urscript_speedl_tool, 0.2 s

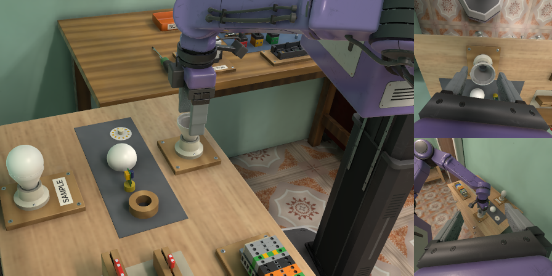R 80 195 969, -23 48 -85, -96 -24 12, 94. L 16 531 747, 0 100 0, 29 0 -96, 66. Camera 626, 5 61 79, 100 -9 0

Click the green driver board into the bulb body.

speedl(in_tool([0.000, 0.000, 0.000, 0.00, 0.00, 0.00]), a=5) # right
rq_move(0) # right
speedl(in_tool([-0.043, 0.025, -0.124, -0.01, 0.00, -0.81]), a=5) # left
rq_move(75) # left
